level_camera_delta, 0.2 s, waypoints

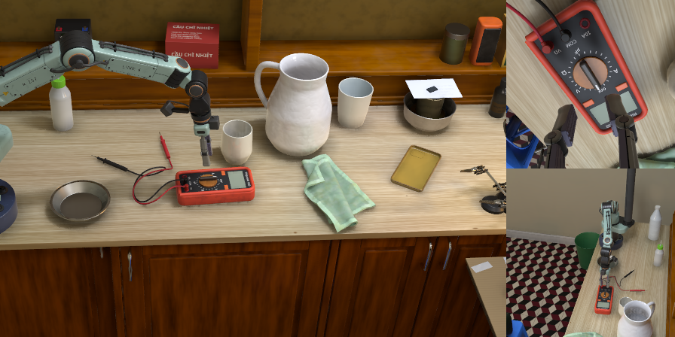R -41 1247 1520, 13 99 1, 8 -3 100, 28. Camera 1368, 3 64 76, 100 -5 0

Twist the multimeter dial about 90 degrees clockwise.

R505526505496473514500
